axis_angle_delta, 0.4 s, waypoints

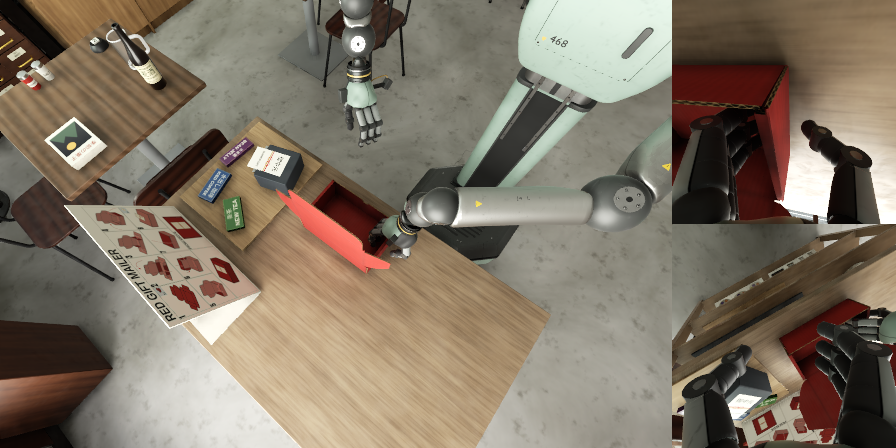R 418 -359 171, 30 25 -92, 28 90 33, 75, tips 0 -47 145, 23 45 147, 0 45 147, -23 45 146. L 600 -117 33, 21 -17 -96, 10 98 -15, 40, tips 0 30 145, 23 -30 147, 0 -28 146, -23 -28 147. Base. Camera 865 -19 894, -24 -28 -93, -64 77 -6

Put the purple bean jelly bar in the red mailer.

right position: 0.0 0.0 0.0; rotation: 0.48 0.22 0.85 0.3; thumb: 0.0 0.0 0.0; index: 0.0 0.0 0.0; middle: 0.0 0.0 0.0; ring: 0.0 0.0 0.0
left position: 0.1 0.1 3.9; gripper: 4.0; thumb: 0.0 0.0 0.0; index: 0.0 0.2 0.0; middle: 0.0 0.0 0.0; ring: 0.0 0.0 0.0
base: 0.1 0.1 0.0
